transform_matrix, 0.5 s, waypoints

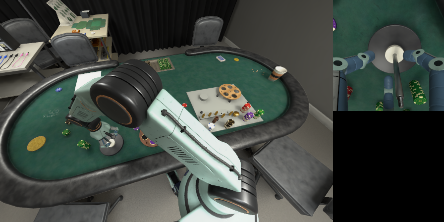R 395 375 855, 0 -1 -100, -15 99 -1, 55, tips 0 -35 146, 32 18 146, -31 18 146. Base. Camera 39 180 1477, 51 -25 -83, -44 -90 0
matrix: -0.989 -0.148 0.002 0.395 -0.148 0.989 -0.013 0.375 0.000 -0.013 -1.000 0.855; gripper: 0.055; thumb: 0.000 -0.035 0.146; index: 0.032 0.018 0.146; middle: -0.031 0.018 0.146
base: 0.000 0.000 0.000

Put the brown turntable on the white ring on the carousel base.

matrix: -0.885 -0.465 -0.002 0.375 -0.465 0.885 -0.011 0.273 0.007 -0.009 -1.000 0.868; gripper: 0.050; thumb: 0.000 -0.033 0.147; index: 0.029 0.017 0.147; middle: -0.029 0.017 0.147
